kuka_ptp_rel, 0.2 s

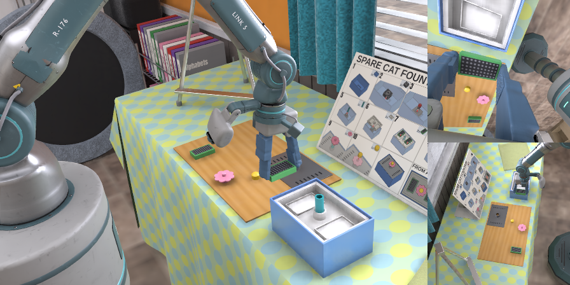R joints 11 42 106 0 40 -99, 521 -99 143, -14 2 -99, -99 3 14, 69. Torso joints 247. Camera 42 -838 726, 38 79 -49, 86 -49 -13

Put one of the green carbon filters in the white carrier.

PTP_REL {A1 4.61, A2 0.19, A3 -2.67, A4 -0.85, A5 2.40, A6 -3.98}
GRIP(65.0)
